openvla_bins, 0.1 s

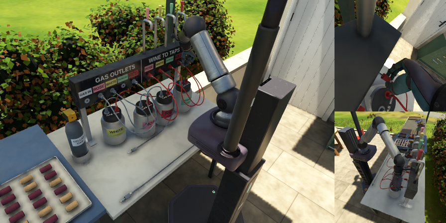R 115 -318 1519, -24 79 57, 66 -30 69, 9, tips 14 35 124, 23 61 125, 6 58 124, -10 42 56, -22 41 51. Base. Camera 993, 5 -78 -62

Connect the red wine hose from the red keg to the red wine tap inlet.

135 133 123 128 128 128 1 128 128 128 128 128 128 128 128 128 128 128 128 128 128 128 128 128 128
